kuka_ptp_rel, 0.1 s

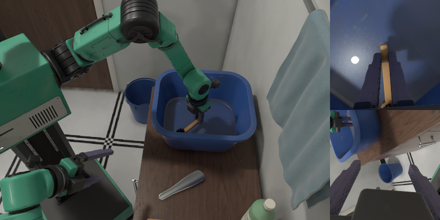R joints 99 40 -106 113 -54 40 -137, 328 103 1021, -11 72 -68, 11 -67 -73, 80. L joints 139 28 131 111 31 17 10, 308 516 851, -1 17 -99, 100 3 0, 12. Torso joints 754. Camera 684 24 1681, -47 40 -79, 65 76 0

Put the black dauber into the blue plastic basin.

L: PTP_REL {A1 -0.92, A2 1.16, A3 0.84, A4 -0.63, A5 0.05, A6 -0.85, A7 -0.14}
L: GRIP(0.0)
